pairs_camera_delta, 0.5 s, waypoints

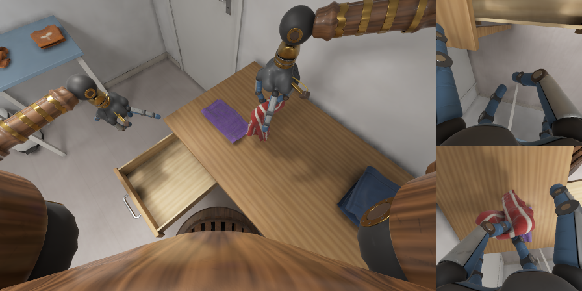R 191 -162 701, 0 45 89, -97 -20 10, 1, tips 0 -10 179, 116 0 177, -1 11 180, -116 0 177. L -420 -124 871, 7 22 97, 1 97 -22, 24, tips 0 22 179, 146 0 158, 0 -22 179, -146 0 157. Base. Head 0 63. Camera 1592, 0 -45 -89

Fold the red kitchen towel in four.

R: position x=-70 y=+19 z=-9 rotation rx=-0.3 ry=-4.9 rz=-9.6 grip=-1 thumb thumb_x=+0 thumb_y=+36 thumb_z=-29 index index_x=+0 index_y=+0 index_z=+0 middle middle_x=+1 middle_y=-50 middle_z=-47 ring ring_x=+0 ring_y=+0 ring_z=+0 | L: position x=+0 y=+0 z=+0 thumb thumb_x=+0 thumb_y=+0 thumb_z=+0 middle middle_x=+0 middle_y=-1 middle_z=+0 ring ring_x=+0 ring_y=+0 ring_z=+0 | base forward=+0 left=+0 turn_left=+0.0 | head pan=+0.1 tilt=+0.0
